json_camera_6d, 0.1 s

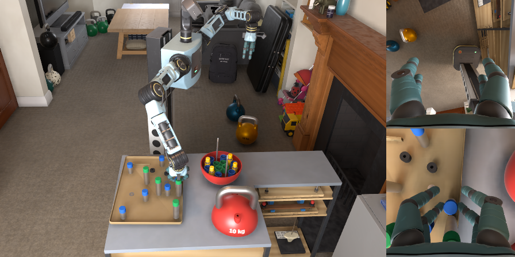R -76 231 1602, -6 45 89, 100 -4 9, 38, tips 19 -27 131, 19 27 131, -19 20 132, -19 -19 133. L 340 -463 2010, -2 83 56, -30 53 -80, 112, tips 19 66 131, 19 -66 131, -19 -66 131, -19 66 131. Base. Camera 1158, 2 -83 -56
{"right": {"position": [-0.076, 0.231, 1.602], "rotation": [-0.080, -0.890, 0.450, 0.995, -0.045, 0.089], "gripper": 0.038, "thumb": [0.019, -0.027, 0.131], "index": [0.019, 0.027, 0.131], "middle": [-0.019, 0.020, 0.132], "ring": [-0.019, -0.019, 0.133]}, "left": {"position": [0.340, -0.463, 2.010], "rotation": [0.955, 0.182, -0.235, -0.296, 0.529, -0.795], "gripper": 0.112, "thumb": [0.019, 0.066, 0.131], "index": [0.019, -0.066, 0.131], "middle": [-0.019, -0.066, 0.131], "ring": [-0.019, 0.066, 0.131]}, "base": [0.000, 0.000, 0.000]}

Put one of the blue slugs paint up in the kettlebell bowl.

{"right": {"position": [-0.076, 0.218, 1.592], "rotation": [-0.080, -0.890, 0.450, 0.995, -0.046, 0.088], "gripper": 0.038, "thumb": [0.019, -0.028, 0.131], "index": [0.019, 0.028, 0.131], "middle": [-0.019, 0.008, 0.128], "ring": [-0.019, -0.010, 0.130]}, "left": {"position": [0.340, -0.463, 2.010], "rotation": [0.955, 0.181, -0.236, -0.296, 0.528, -0.796], "gripper": 0.112, "thumb": [0.019, 0.066, 0.131], "index": [0.019, -0.066, 0.131], "middle": [-0.019, -0.066, 0.131], "ring": [-0.019, 0.066, 0.131]}, "base": [0.000, 0.000, 0.001]}
